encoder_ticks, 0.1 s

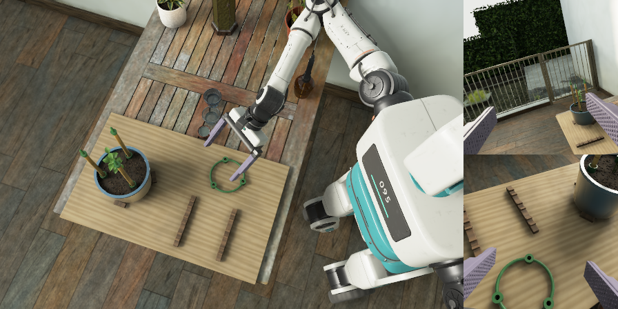R joints 39 83 -62 132 -136 43 41, 451 -276 137, 60 24 -76, 37 -93 0, 127. L joints 15 57 69 132 -62 89 1, 303 315 567, 77 -63 -10, -64 -76 -11, 128. Torso joints 379. Base. Camera 519 158 1285, -8 -36 -93, -97 24 0
2490,2993,1347,3547,505,2539,2519,127,2218,2694,2834,3548,1342,3060,2061,128,379,0,0,2048

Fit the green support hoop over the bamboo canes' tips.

2431,2993,1317,3556,406,2511,2568,127,2218,2694,2834,3549,1341,3060,2061,128,379,0,0,2048
